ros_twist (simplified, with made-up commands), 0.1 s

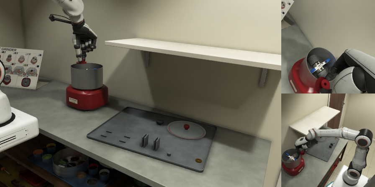R 608 103 1115, -1 -4 -100, 91 41 -3, 13, tips 22 42 177, 22 90 178, 10 63 89, -14 60 80, -31 59 72. Base. Camera -279 -826 1355, 81 49 -32, 54 -84 5

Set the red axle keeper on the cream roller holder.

twist: {linear: {x: 0.183, y: 0.116, z: -0.079}, angular: {x: 0.00, y: 0.00, z: 0.00}}
gripper: {position: 0.000}
thumb: {thumb_x: 0.000, thumb_y: 0.000, thumb_z: 0.000}
index: {index_x: 0.000, index_y: 0.000, index_z: 0.000}
middle: {middle_x: 0.000, middle_y: 0.000, middle_z: 0.000}
ring: {ring_x: 0.000, ring_y: 0.000, ring_z: 0.000}
little: {little_x: 0.000, little_y: 0.000, little_z: 0.000}
cmd_vel: {linear: {x: 0.000, y: 0.000}, angular: {z: 0.00}}
